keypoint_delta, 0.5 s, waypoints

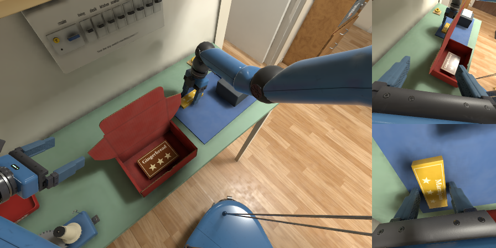R 26 743 574, -23 95 -19, 65 1 -76, 60. L -300 486 197, 42 57 71, 86 0 -51, 94. Base. Camera 770, 1 86 50, 100 -1 0

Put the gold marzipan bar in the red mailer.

R500501500517500480484499519 L500500500 B500500500
